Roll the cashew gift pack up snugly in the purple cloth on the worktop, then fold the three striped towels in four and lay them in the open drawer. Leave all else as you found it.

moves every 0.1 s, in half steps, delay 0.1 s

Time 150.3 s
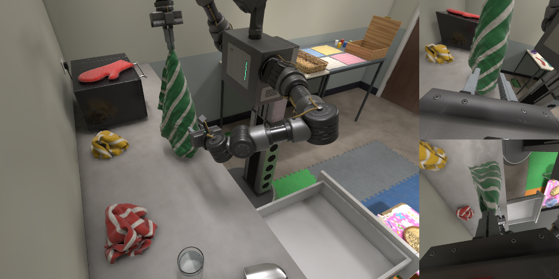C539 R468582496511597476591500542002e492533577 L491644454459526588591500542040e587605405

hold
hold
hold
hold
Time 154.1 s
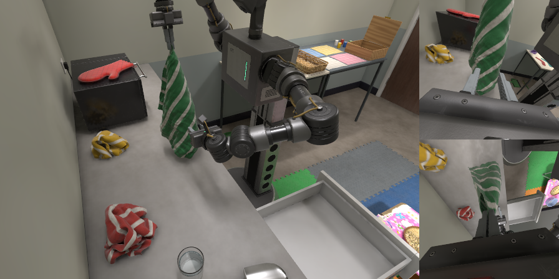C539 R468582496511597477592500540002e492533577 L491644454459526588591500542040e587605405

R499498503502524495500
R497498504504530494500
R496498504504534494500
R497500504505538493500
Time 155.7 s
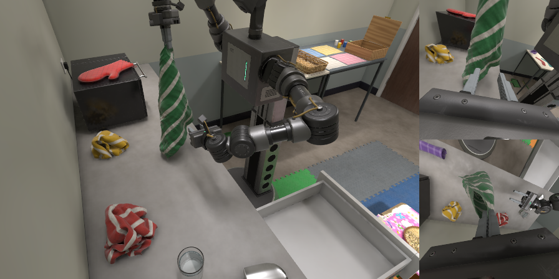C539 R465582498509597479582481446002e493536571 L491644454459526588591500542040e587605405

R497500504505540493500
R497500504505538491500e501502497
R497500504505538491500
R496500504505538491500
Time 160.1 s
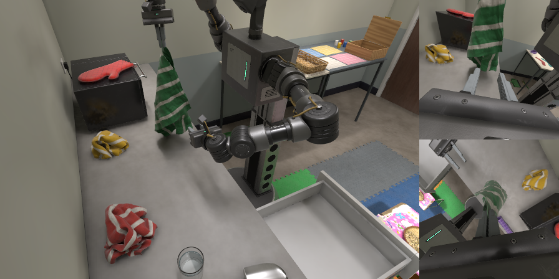C539 R459582503507598484400507499002e495537568 L491644454459526588591500542040e587604405

hold
hold
hold
hold
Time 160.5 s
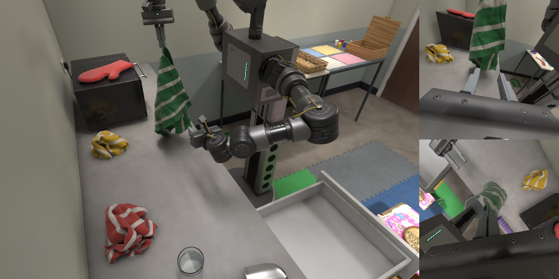C539 R459582503507598484400507499002e495537568 L491644454459526588591500542040e587604405

hold
hold
hold
hold
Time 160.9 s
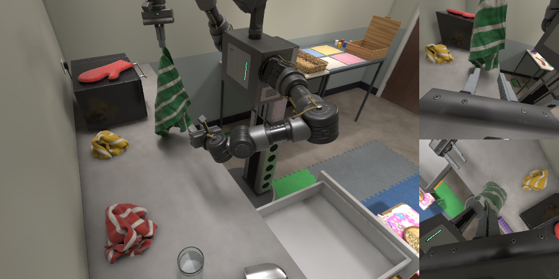C539 R459582503507598484400507499002e495537568 L491644454459526588591500542040e587604405

hold
hold
hold
hold
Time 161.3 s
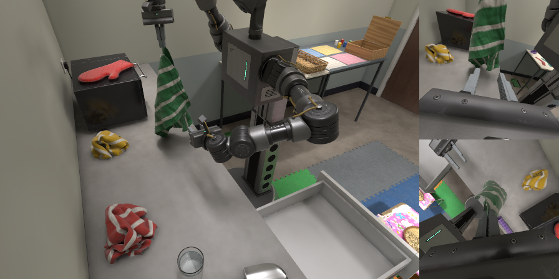C539 R459582503507598484400507499002e495537568 L491644454459526588591500542040e587604405

hold
hold
hold
hold
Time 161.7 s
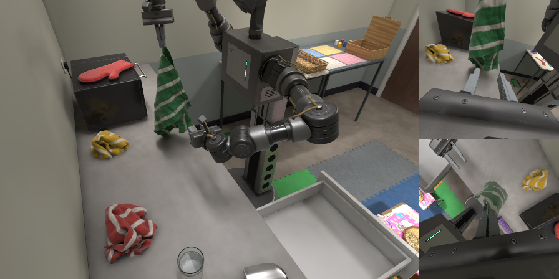C539 R459582503507598484400507499002e495537568 L491644454459526588591500542040e587604405

hold
hold
hold
hold
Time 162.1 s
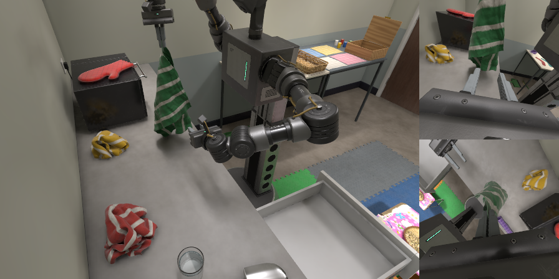C539 R459582503507598484400507499002e495537568 L491644454459526588591500542040e587604405

hold
hold
hold
hold
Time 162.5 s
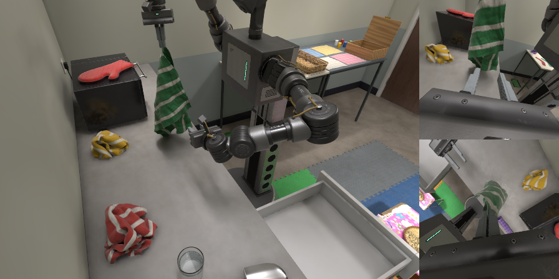C539 R459582503507598484400507499002e495537568 L491644454459526588591500542040e587604405

hold
hold
hold
hold
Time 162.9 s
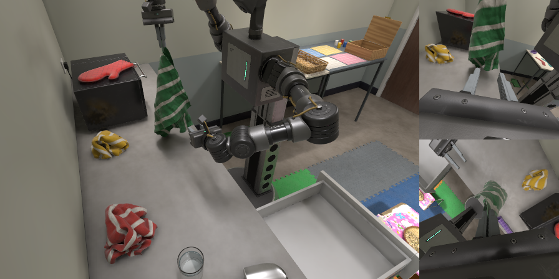C539 R459582503507598484400507499002e495537568 L491644454459526588591500542040e587604405

hold
hold
hold
hold
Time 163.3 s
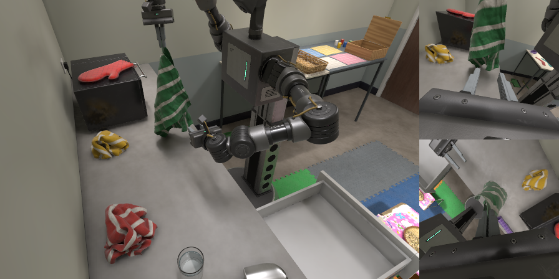C539 R459582503507598484400507499002e495537568 L491644454459526588591500542040e587604405

hold
R501498502500498500500 L499502503
R502498504500492500500 L497506504
R502498504500486500500 L496512506
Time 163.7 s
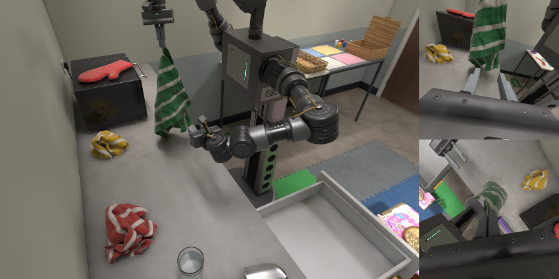C539 R459582503507598484400507498002e495537568 L491645454459526588591500542040e586604405

R502498504500480500500 L495516507497500499500
R503496505500474500500 L494520510
R504496504500470500500 L493522512497500499500
R504494504500468500500 L491524513
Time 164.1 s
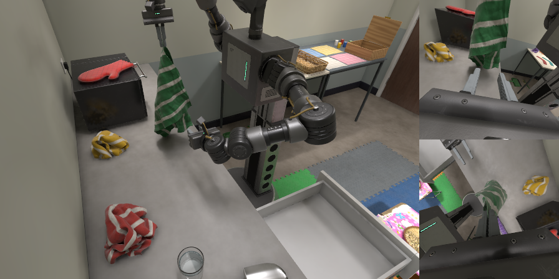C539 R460581504510598486402507483002e495537568 L490648456460527587591500542040e585605405

R504494504500466500500 L490524512497500499500
R505496506500466500500 L492524511
R504496507500466500500 L492524511497500499500
R504496507500466500500 L491526513496500497500
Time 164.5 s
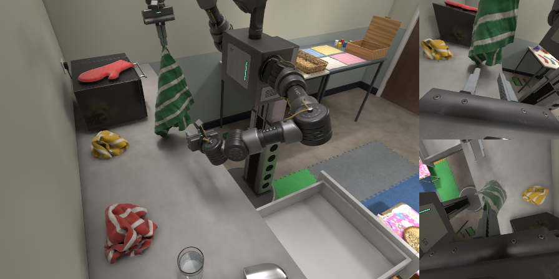C539 R461581504512599488407507463002e495536569 L488652458460529587591500542040e581606405

R503494505500466500500 L491526513
R503496505500466500500 L493524512497500499500
R504496504500466500500 L492524511497500499500e487512500
R505496506500466500500 L492524511497500499500e488516499
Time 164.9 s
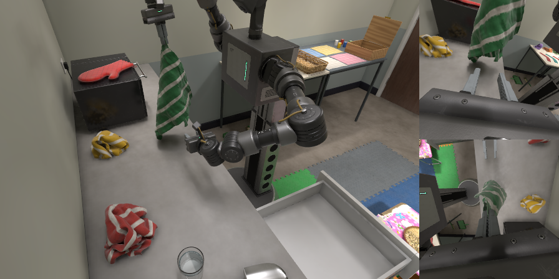C539 R461580506515599492420507440002e496536570 L486658460460531586591500542040e578607405

R505494506500466500500 L492524511497500499500e485510501
R504494507499466498500 L490524512497500499500e482506500
R504496507499468498500 L491524513497500499500
R501496506500472500500 L492522511497500499500
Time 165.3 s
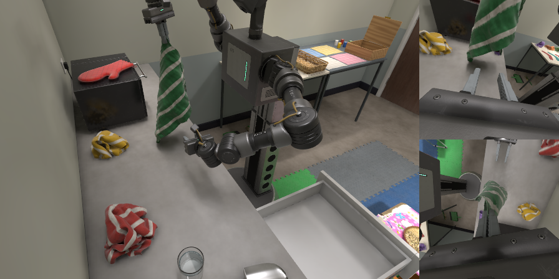C539 R463579507517598495436507423002e496535570 L484663463461533586591500542040e575609405

R502496504500476500500 L493518508
R504496503500480500500 L496514504497500499500
R503498501500486500500 L498510505
hold
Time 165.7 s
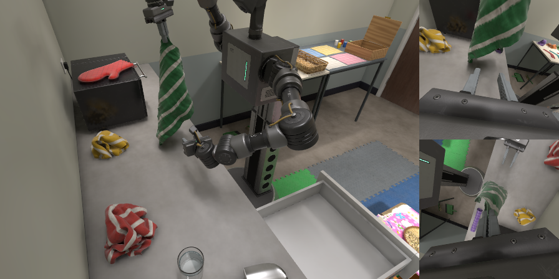C539 R463578507518598498449507414002e496535570 L483666464461534586591500542040e572610405

hold
hold
R501500502
hold
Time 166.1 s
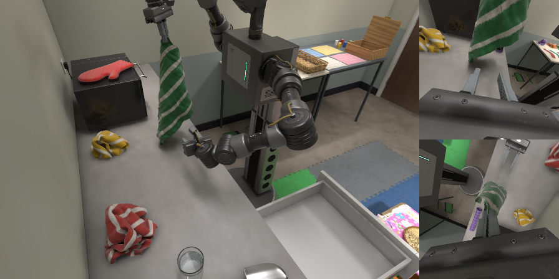C539 R463578507517598498450507413002e496535570 L483667464461534585591500542040e572610405

hold
hold
hold
R500498500497502499500
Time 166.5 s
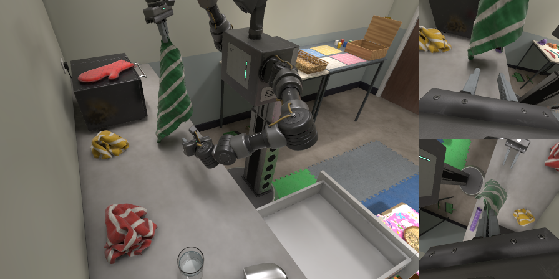C539 R463578507517598498450507414002e496535570 L483667464461534585591500542040e572610405

R499498498496506500500
R499498498495510498500
R501498497492514497500
R500496496488518495500
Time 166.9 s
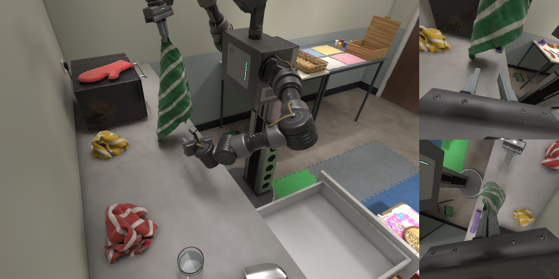C539 R463578507518598495446505416002e495535571 L483667464461534585591500542040e572610405

R499496494487522495500
R499496494486522494500
R499494494486524494500
R499494494486524494500
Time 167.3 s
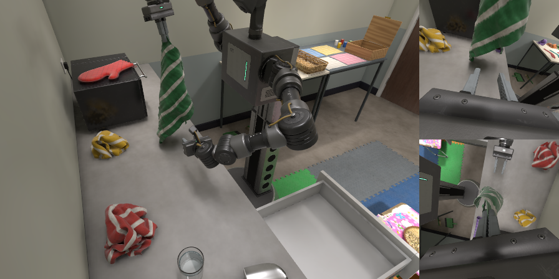C539 R463577506520596483434501425002e491533577 L483667464461534585591500542040e572610405

R499494494485524496500
R499496494485524496500
R499494494487524495500
R496494493486524494500
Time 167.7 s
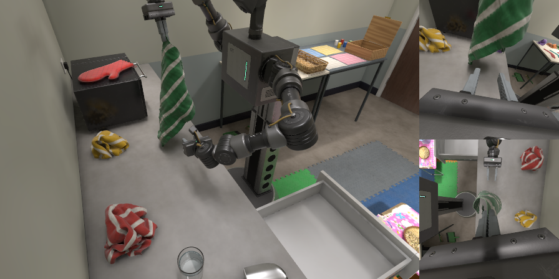C539 R463576504519593470423496437002e485533584 L483667464461534585591500542040e572610405

R498494492485522492500
R498494492485520487500
R498492492485516483500
R498492492484514481500
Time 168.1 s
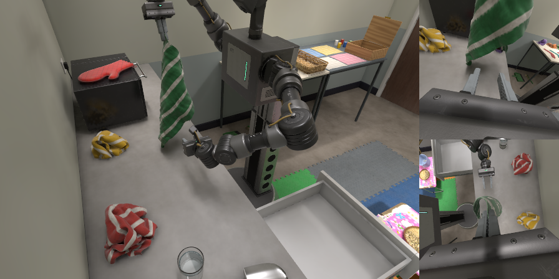C539 R462575502520589458414496450002e478535591 L483667464461534585591500542040e572610405

R498494492484514481500
R499494494484514481500
R499492494484514481500
R498490492483514479500e457532535
